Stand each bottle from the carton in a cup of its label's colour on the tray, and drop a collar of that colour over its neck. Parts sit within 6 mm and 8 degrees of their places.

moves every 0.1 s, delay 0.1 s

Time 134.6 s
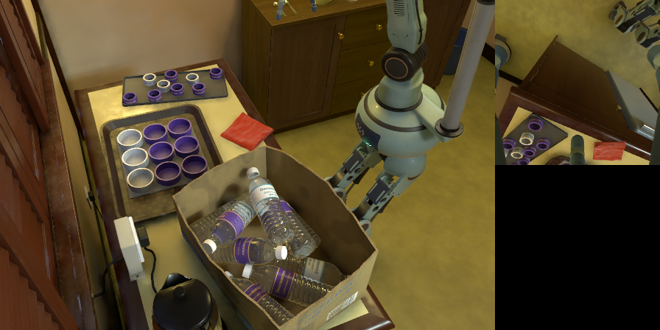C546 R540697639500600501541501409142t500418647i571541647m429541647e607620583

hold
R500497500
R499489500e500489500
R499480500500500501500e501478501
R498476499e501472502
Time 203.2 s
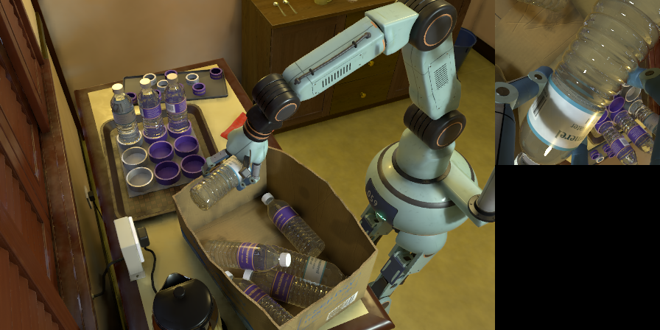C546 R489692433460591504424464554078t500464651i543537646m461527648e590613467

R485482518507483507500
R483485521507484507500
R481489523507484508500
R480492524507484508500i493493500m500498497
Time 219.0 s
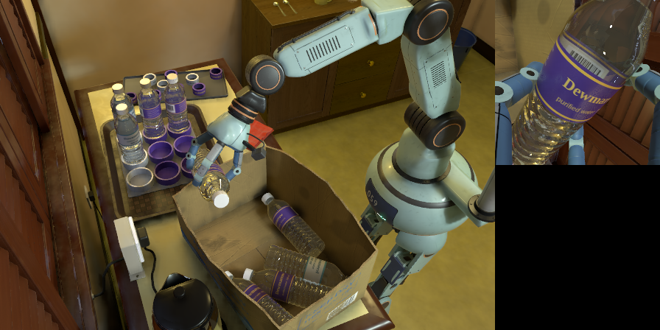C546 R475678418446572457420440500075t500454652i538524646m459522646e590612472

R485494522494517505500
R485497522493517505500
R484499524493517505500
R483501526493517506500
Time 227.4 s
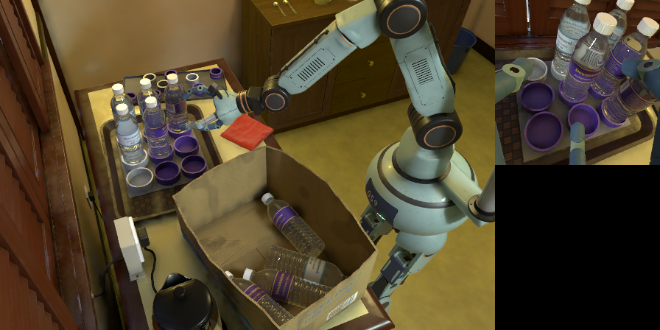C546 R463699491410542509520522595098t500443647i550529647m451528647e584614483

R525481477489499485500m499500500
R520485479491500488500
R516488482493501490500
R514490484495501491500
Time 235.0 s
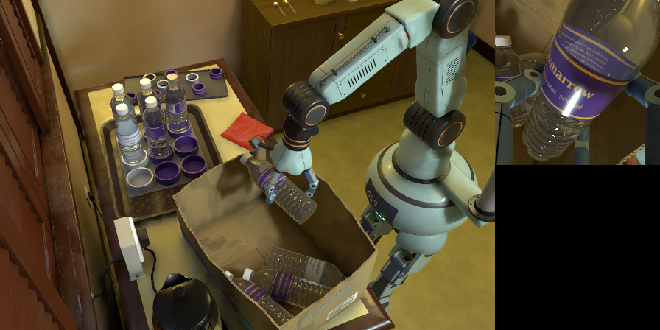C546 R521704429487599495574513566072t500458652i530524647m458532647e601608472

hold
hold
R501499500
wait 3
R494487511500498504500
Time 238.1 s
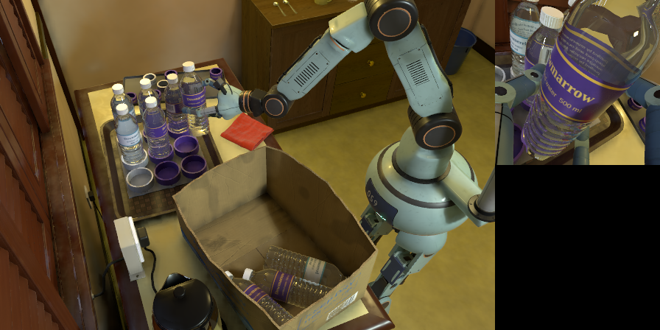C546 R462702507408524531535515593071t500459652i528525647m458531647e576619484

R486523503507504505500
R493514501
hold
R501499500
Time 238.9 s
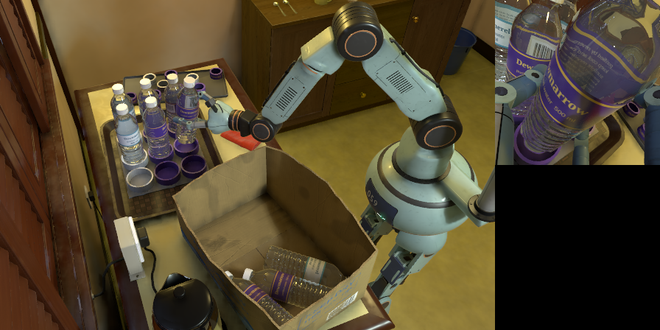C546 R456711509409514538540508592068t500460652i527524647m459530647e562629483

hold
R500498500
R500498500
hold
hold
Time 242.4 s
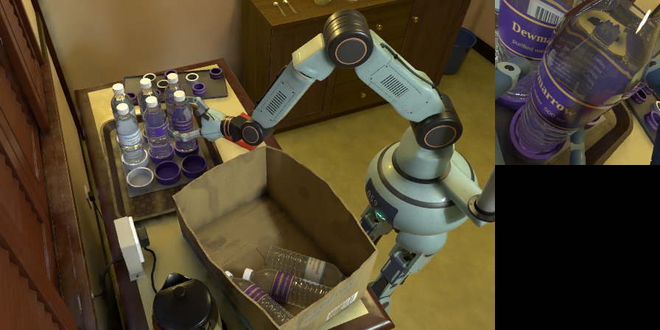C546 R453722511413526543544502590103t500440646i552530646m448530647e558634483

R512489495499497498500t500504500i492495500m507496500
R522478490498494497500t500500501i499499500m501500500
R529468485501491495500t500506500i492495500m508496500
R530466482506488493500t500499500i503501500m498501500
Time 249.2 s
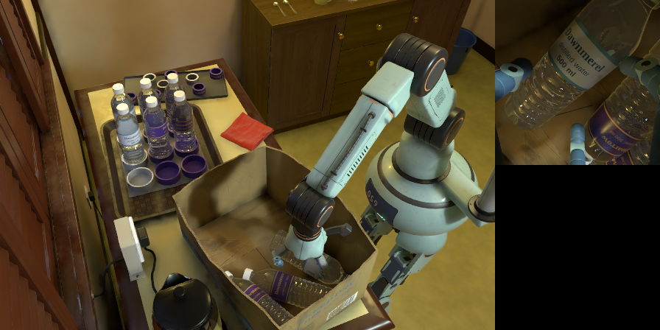C546 R534733400505599514466515407098t500442646i550527648m450529647e583625445

R499506498i501499499
R499511496
R499514498
R499513500500500500500i501500499
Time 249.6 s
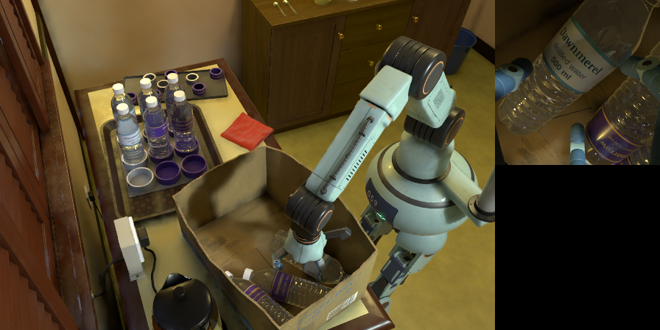C546 R534736399505599514466515407098t500442646i550527647m450529647e582626443

R500514500
R500514500i500501500
R500509499t500505501
Rt500505501
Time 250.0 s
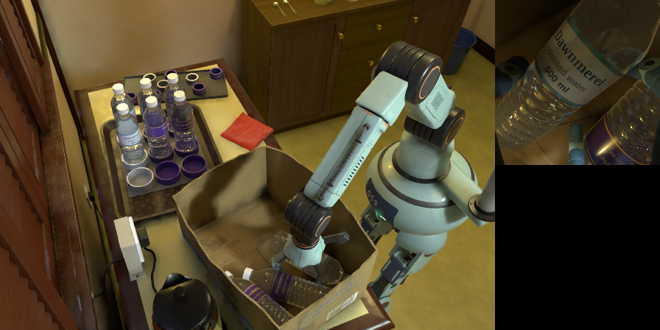C546 R534741399505599514465515407100t500439646i551528646m450526647e580628442

R499504498t500505501m500503500
Rm501504500
Rt500505500i499501501
Rt500513500i490495500m510497500
Rt500525500i482491500m518492500
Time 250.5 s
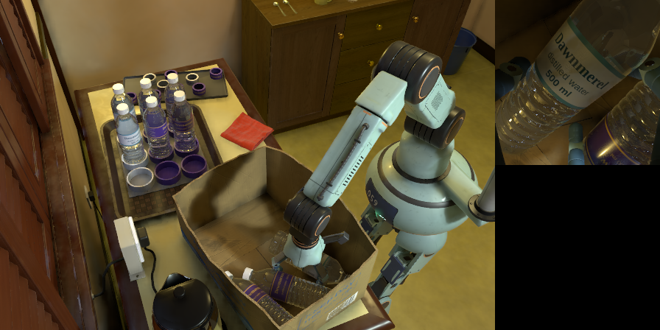C546 R534741399506599514465515407100t500441647i551528646m450526647e580628442

Ri483492500m516493500
Rt500520500i489491500m511494500
Rt500512499i496490500
Ri498490500m505496499
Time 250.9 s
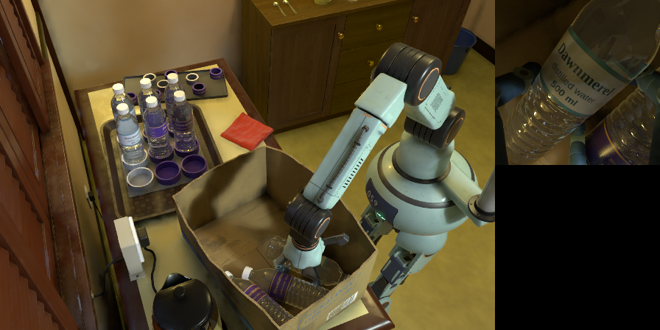C546 R534742399505599514466515407077t500452648i542529647m465521647e580629442

Rt500510499i498491500m507496499
hold
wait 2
R499490500500501501500
R499479501499502502500
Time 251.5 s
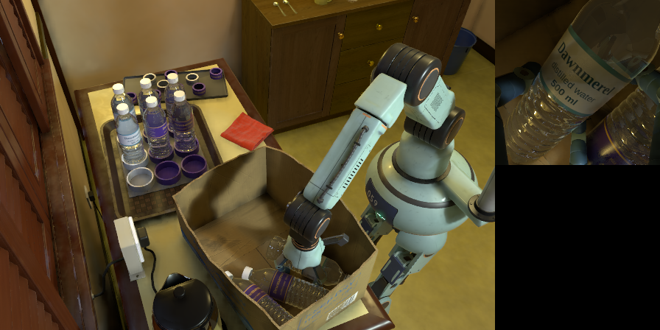C546 R534742399505599514465515407075t500452648i543529647m469520647e580629441

R497470502498504502500i495491500
R495463504497506503500i490492499m503495499
R489460505496508504500i488493499m502494499
R485461506495510505500i487493499
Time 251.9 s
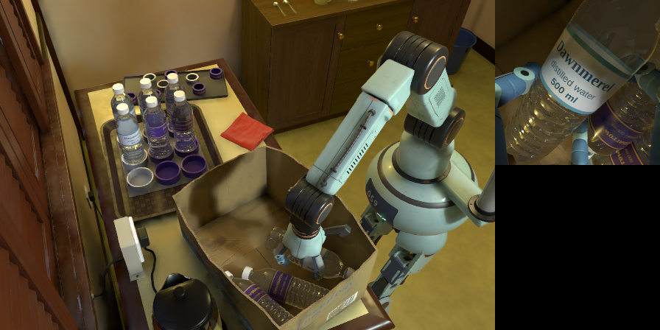C546 R532730400503599511459511409075t500452648i544528647m470521647e584624446

R482464508493511506500m501494499
R481468510493512507500i493493500
R480472510493513507500
R479474510493513507500
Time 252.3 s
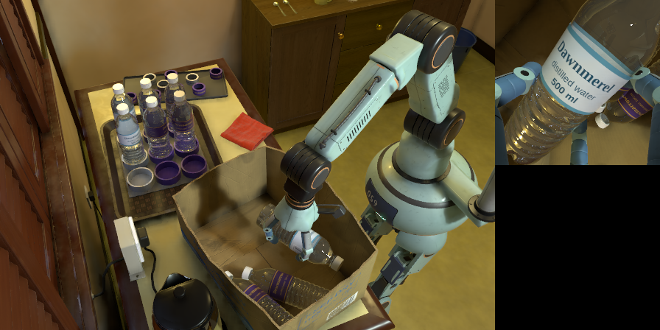C546 R525717402496600503446500416072t500452648i537528647m469521647e588617455

R479476510493512507500
R481479510493510507500
R488488506496506504500
R496495502
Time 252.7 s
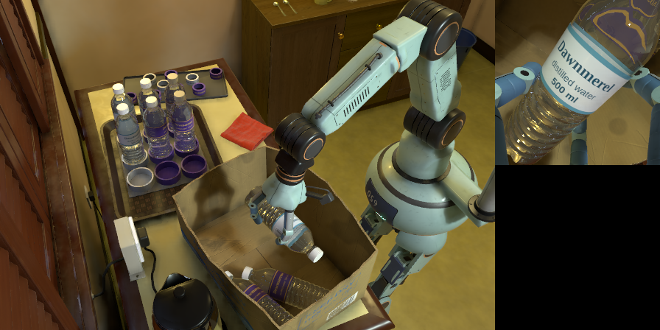C546 R515705407484598492431483429072t500452648i537528648m469521647e591614461

hold
hold
hold
hold
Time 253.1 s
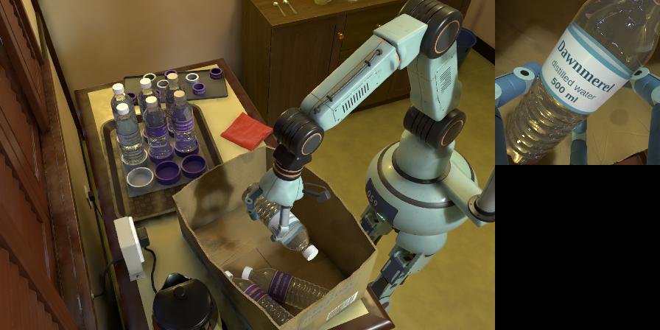C546 R514704407483598492430482431072t500452648i537528648m469521647e591614461

R501499501
hold
R501499500
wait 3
Rt500524499i504489498m512489499
Rt500523499i506485496
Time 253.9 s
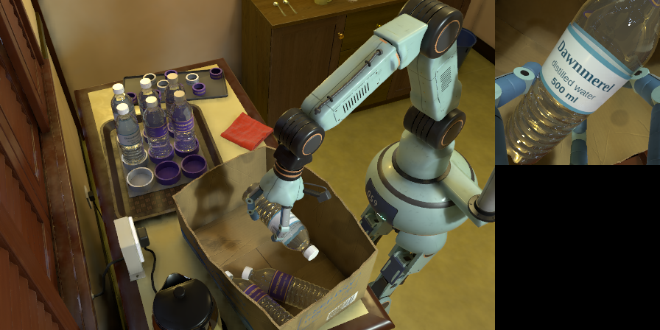C546 R514704407483598492430482431072t500452648i537528648m469521647e591614461

Ri506485496m510489499
Rt500520498i501483496m504486499
Ri495483497m499485499
Ri489483498m497486499
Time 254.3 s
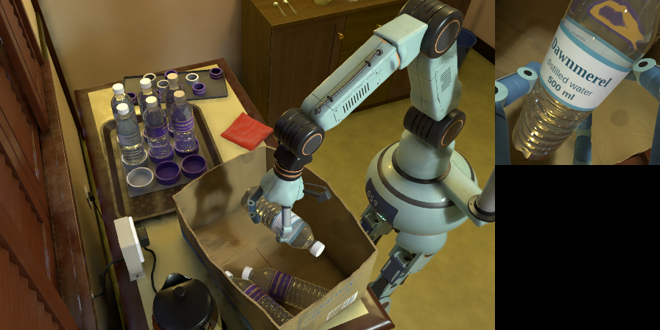C546 R514704407483598492430482431071t500453651i545522645m476523648e591614461

Ri489488500m496487499
hold
hold
R492492504497505502500
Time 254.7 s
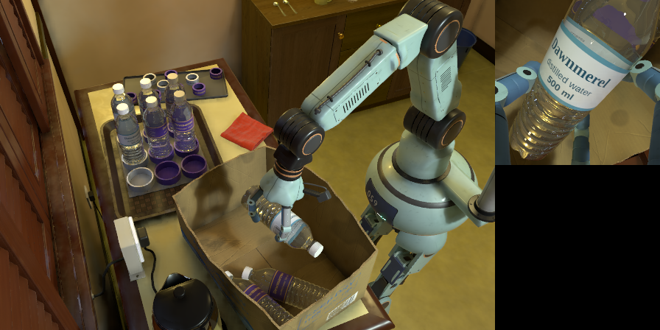C546 R514704407483598492430482431070t500452651i542523646m474522649e591614461

R484485508494510505500
R479481511493513506500
R476480512492514506500
R475479512492515507500
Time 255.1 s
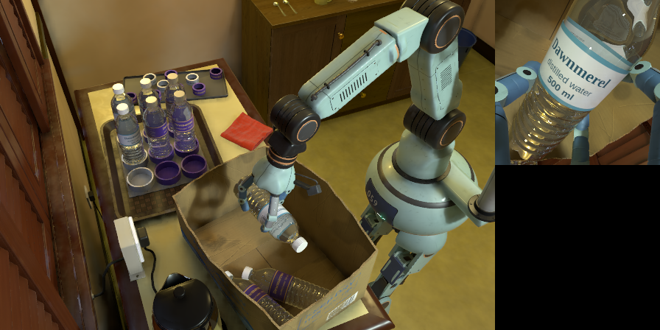C546 R506698411474596486422471444070t500452651i542523647m473521649e593613464

R476479512492515507500
R476479513491515507500
R476480513491514507500
R476481513491514507500
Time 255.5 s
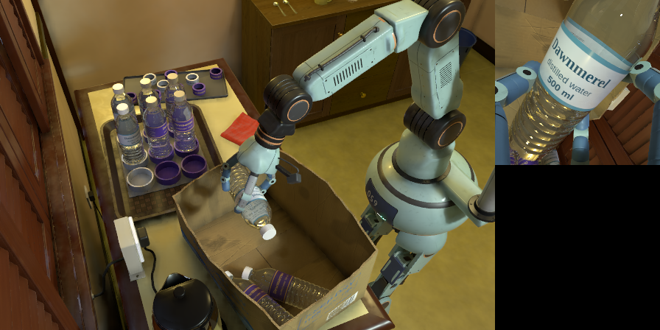C546 R496691415463591482416459464070t500452651i542523647m473521649e594611468

R476482514491514507500
R477483515490514508500
R477484515490514508500
R477487516490514507500
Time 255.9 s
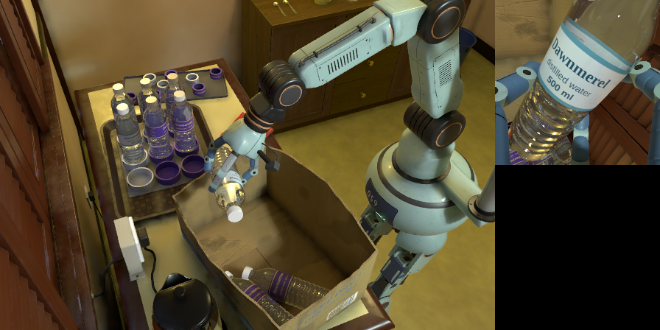C546 R485683421449583478416446489070t500452651i542523647m473521649e594611470

R476489516490514507500
R477493516490513507500
R477495517489513507500
R478499519489513507500
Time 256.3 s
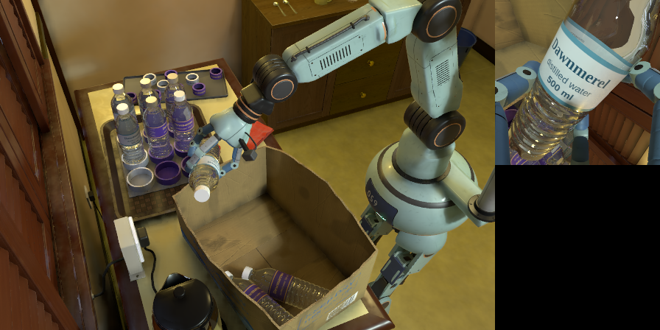C546 R473679428435573478424438518070t500452651i541523647m473521649e593611472

R478502519489513507500
R477505520488513507500
R477507520488512507500
R478509521487512507500
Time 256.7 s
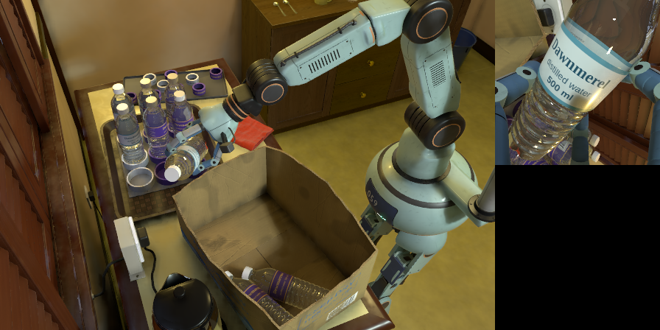C546 R462680437424562479436436543070t500452651i541523647m473521649e590612473

R479509522487512507500
R479511523487511507500
R480512524487510508500
R480513525486510508500
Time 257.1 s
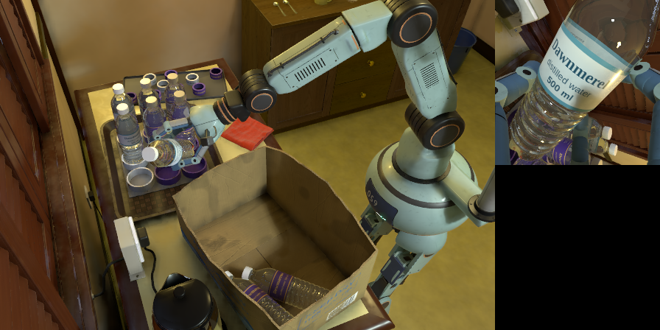C546 R452685446415549482452441565070t500452651i541523647m472521649e583615474

R481513526486510507500
R481514526486510507500
R482514526486509507500
R484515527485509508500
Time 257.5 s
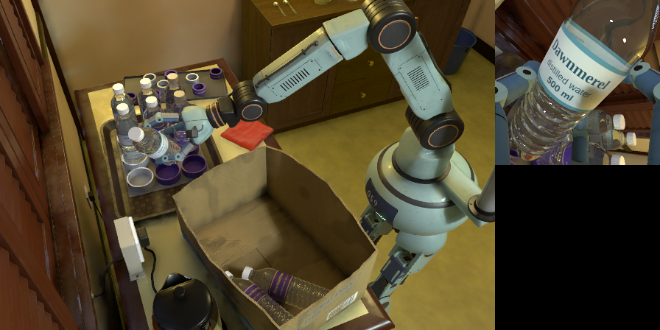C546 R444690456409538485467451581070t500452651i541523647m472521649e575620476

R485514526485508508500
R485516525485508507500
R486517523486508507500
R488518521486508508500
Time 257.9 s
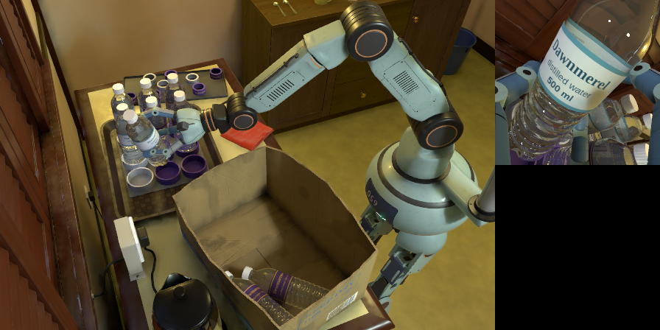C546 R437697467404525489482469593070t500452651i540524647m472521649e566627478

R489519518486508508500
R490518513487508507500
R492517509488507506500
R494516505491506505500
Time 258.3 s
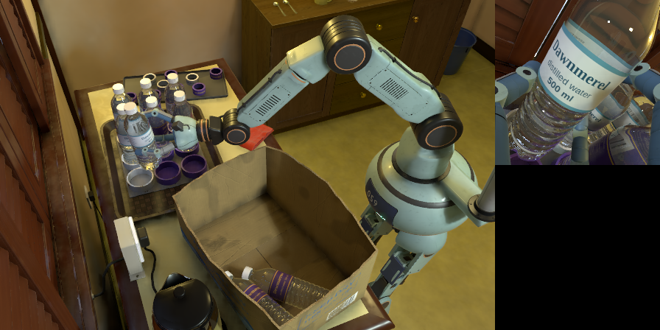C546 R431706476401511498497490599070t500452651i540524647m472521649e556636479

R494514502493505505500
R497507500496503503500
R500502500
hold
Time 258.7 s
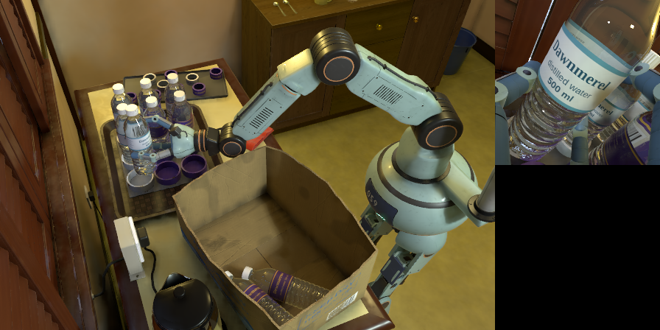C546 R429711477400506503503499600070t500452651i540524647m472521649e551642478

R501499500499500500500
R500499500
hold
hold
hold
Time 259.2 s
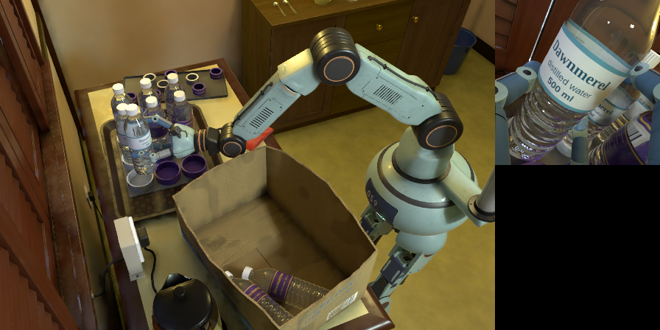C546 R429711477400506503503500600070t500452651i540524647m472521649e551643478

hold
R500498499
hold
R501498500
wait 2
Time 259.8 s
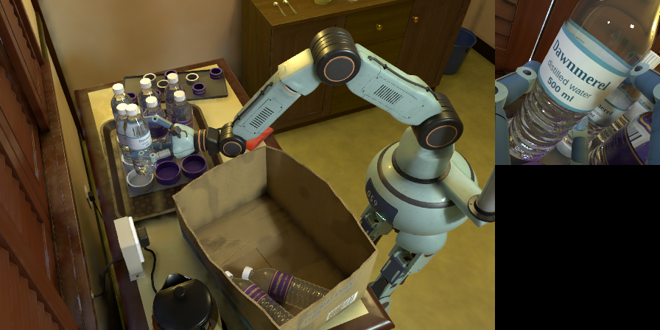C546 R429710477400506503503500600070t500452651i540524647m472521649e551642478

R491508498502500500500
R484517497504500500500
R486523497504500500500
R493523499
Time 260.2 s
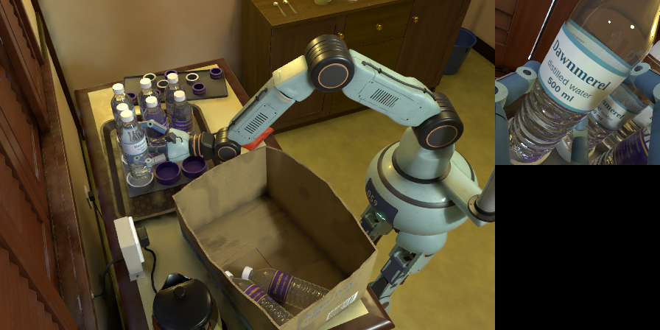C546 R424716476400506504503496600070t500452651i540524647m472521649e548647478

R499522500
R501517501
R501509500
hold
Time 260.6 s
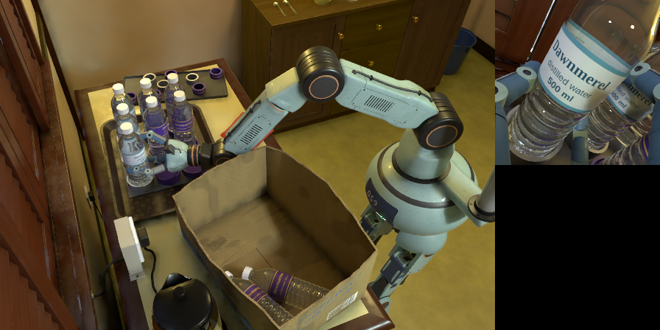C546 R423725476400506504503494600070t500452651i540524647m472521649e544654477

R501499500
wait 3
R500499500t500511499i499499500m501495499
Rt500499500i500500501m501500500
Rt500498500i502501500m498501500
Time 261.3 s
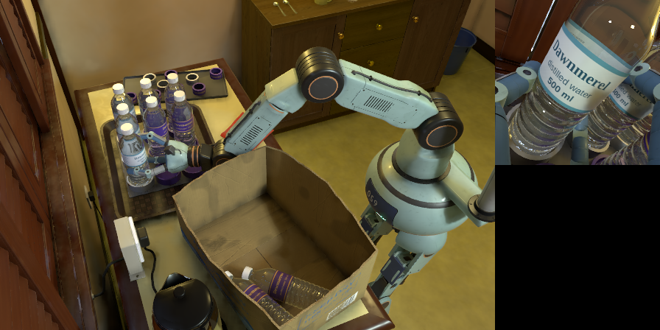C546 R423725476400506504503495600071t500452651i540525647m472521649e543655477

Rt500495499i504500500m496501500
Rt500492497i510503499m486506498
Rt500484495i520510499m475510496
Rt500488497i518509500m478509498
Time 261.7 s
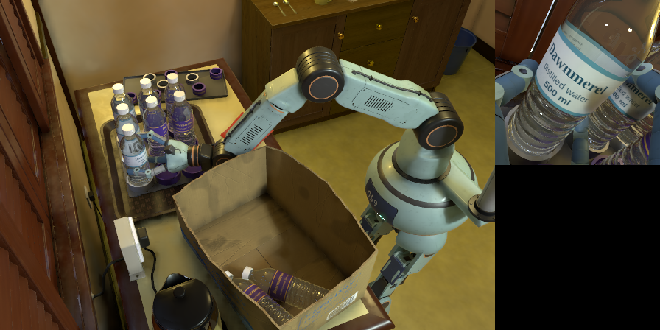C546 R423724476400506504503495600080t500447650i543526647m467524649e543655477

Rt500495498i510505500m487505499
Rt500502500i500499500m496501500
Rt500503500i494497500m500499500
Rt500502500i494496500
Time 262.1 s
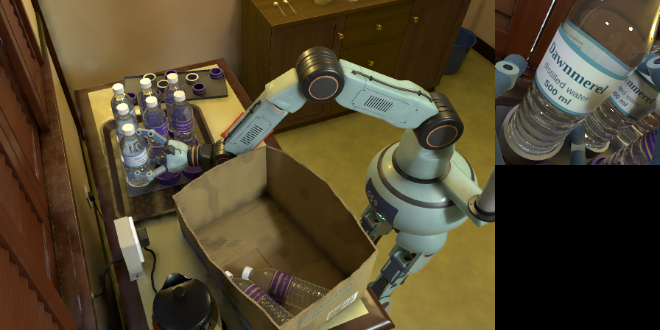C546 R423725476400506504503495600113t500437647i559534647m447532647e543655477

R500500501
Rt500501500
R500499501
R500498500i499500500
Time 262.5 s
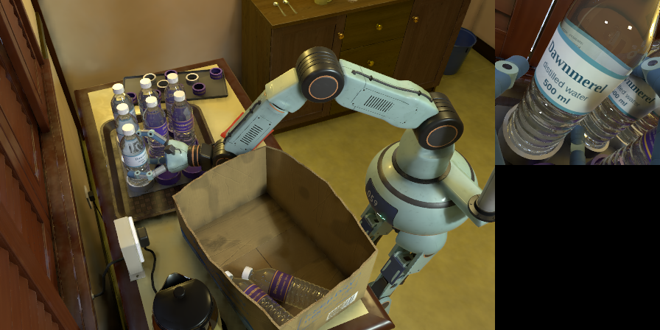C546 R423725476400506504503495600106t500439647i553530647m447531647e543655477

R500498500
R500498500
R500498501
R500498501
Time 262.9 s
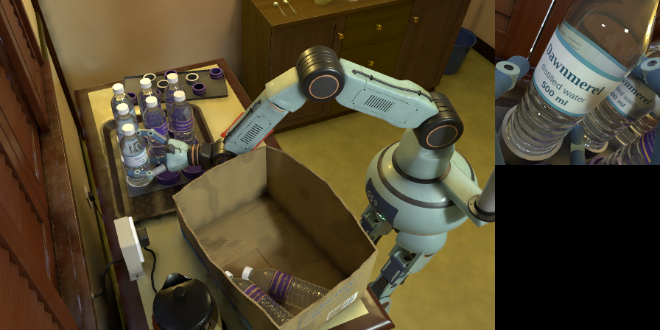C546 R423724476400506504503495600106t500439647i553530647m447531647e544654477

hold
R500499500
hold
hold
hold
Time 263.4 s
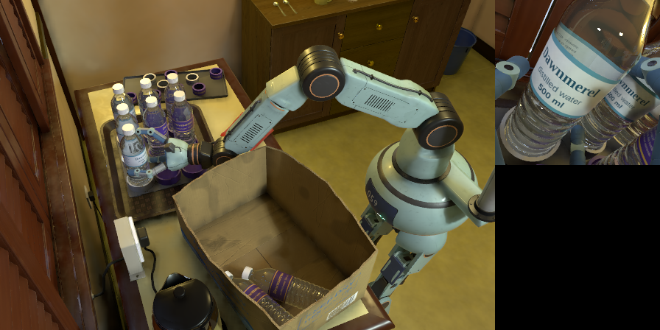C546 R423723477400506504503495600106t500439647i553531647m447531647e544654478

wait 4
R511488500498497498500
R523474499495494494500
R528463495494494490500
R527459490494494486500
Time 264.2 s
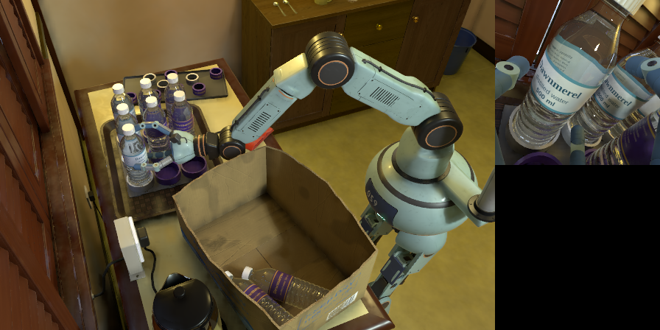C546 R430716476401512498498499600106t500439647i553530647m447531647e549646479

R527458483494495483500
R528461477494497482500
R530464472494498482500
R531467469495499482500
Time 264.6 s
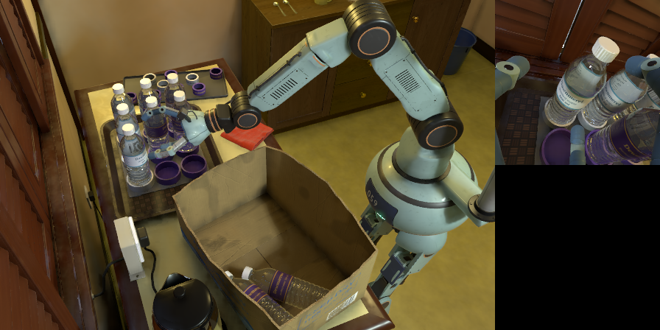C546 R442699468407535490493510599106t500439647i553530647m447531647e567625479

R531470468495500483500
R533472464495500483500
R534476463496501483500
R535480463496502484500
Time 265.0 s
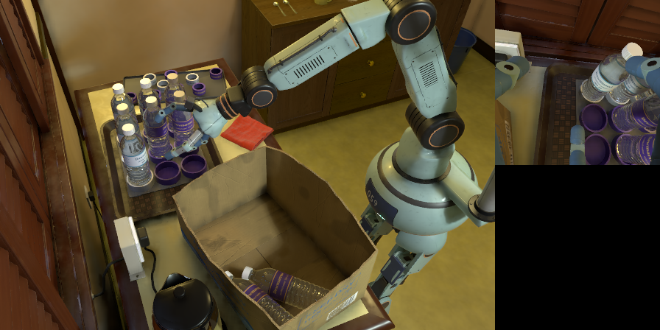C546 R454688456417554487495517598106t500439647i553531647m447531647e584615476

R535486463496502485500
R536491461496502484500
R537499461497502483500
R536505461497503484500
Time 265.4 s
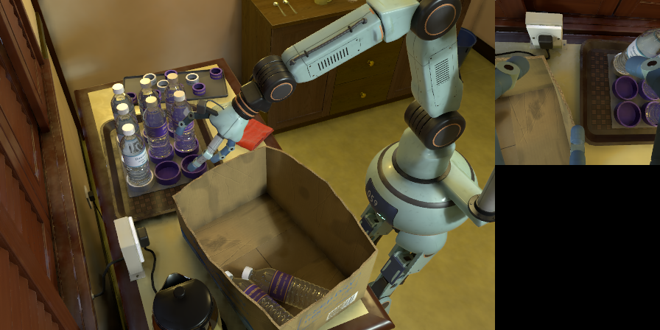C546 R473682438433573486505523597106t500439647i553531647m447531647e593611474

R535511462497503484500
R533515463498503485500
R534519463498503485500
R533521464498503485500
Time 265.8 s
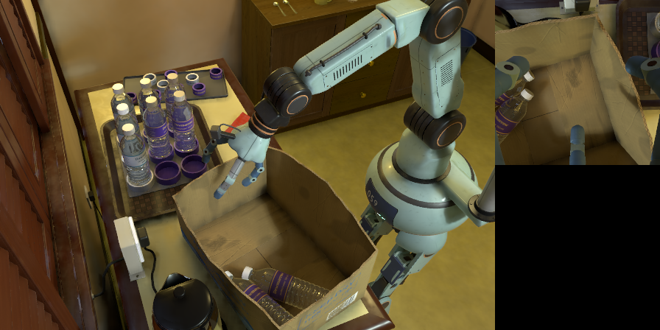C546 R487686423448584486514524596106t500439647i553531647m447531647e595611470

R533522465498504485500
R533524466498504485500
R532526467499504486500
R530527468499504486500
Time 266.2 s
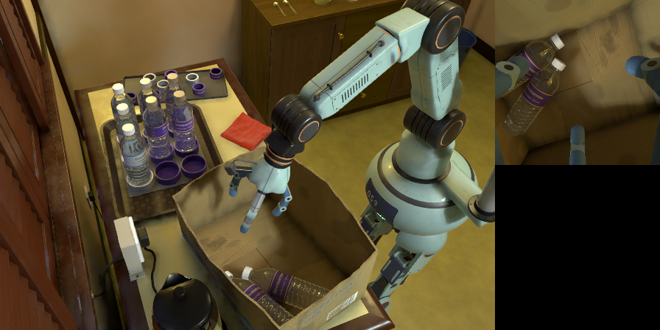C546 R503696408467594487525522594106t500439647i553531647m447531647e593613464

R529530469499505486500
R527533471500505486500
R522533476500504487500
R517531483500504489500
